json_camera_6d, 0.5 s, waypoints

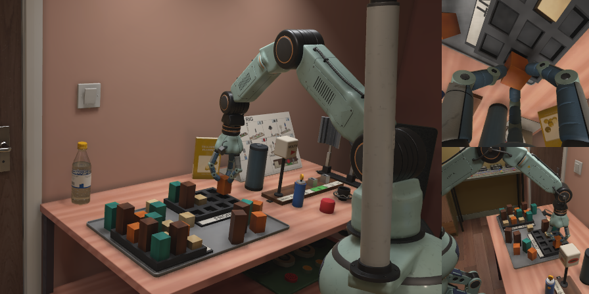R 15 99 1638, -11 95 28, -68 -28 68, 32, tips 0 -22 145, 23 11 146, -22 12 146. Base. Camera 646, 11 -95 -28
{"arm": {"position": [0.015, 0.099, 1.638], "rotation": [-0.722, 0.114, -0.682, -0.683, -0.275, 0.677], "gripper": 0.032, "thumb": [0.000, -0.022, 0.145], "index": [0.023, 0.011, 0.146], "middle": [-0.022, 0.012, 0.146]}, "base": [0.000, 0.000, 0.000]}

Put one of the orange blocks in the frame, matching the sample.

{"arm": {"position": [0.016, 0.106, 1.641], "rotation": [-0.725, 0.112, -0.679, -0.679, -0.279, 0.679], "gripper": 0.017, "thumb": [0.000, -0.013, 0.142], "index": [0.006, 0.005, 0.139], "middle": [-0.006, 0.006, 0.139]}, "base": [0.000, 0.000, 0.000]}
